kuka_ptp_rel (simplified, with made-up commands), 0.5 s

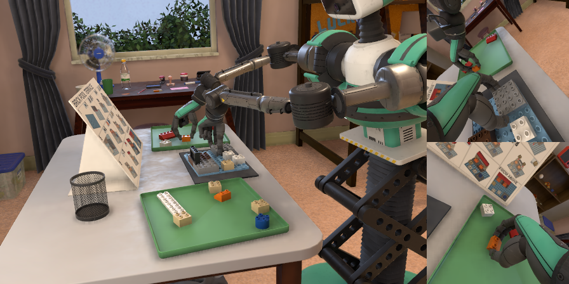R joints 107 88 -107 105 63 -48 42, 527 -456 27, -1 0 -100, 97 -23 -1, 26, tips 15 27 124, 23 68 125, 6 68 125, -10 42 56, -22 42 51. L joints 92 -8 -89 63 95 -54 -26, 468 -252 34, -2 0 -100, 2 100 0, 59, tips 14 -10 124, 24 -84 125, 6 -84 125, -10 -41 63, -22 -39 57. Torso joints 172. Base. Camera 831 966 459, -26 -92 -30, -96 29 -4

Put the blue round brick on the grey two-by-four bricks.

R: PTP_REL {A1 0.61, A2 -0.13, A3 1.01, A4 1.75, A5 -1.51, A6 -3.04, A7 3.61}
R: GRIP(10.7)
L: PTP_REL {A1 1.32, A2 0.75, A3 0.99, A4 1.41, A5 0.24, A6 -1.22, A7 1.00}
L: GRIP(69.9)
L: SET_thumb({thumb_x -1.2, thumb_y 15.1, thumb_z 0.1})
L: SET_index({index_x 0.1, index_y -9.0, index_z -0.3})
L: SET_middle({middle_x 0.1, middle_y -8.7, middle_z 0.2})
L: SET_ring({ring_x 0.0, ring_y -0.9, ring_z -3.2})
L: SET_little({little_x -0.7, little_y -1.5, little_z -2.2})
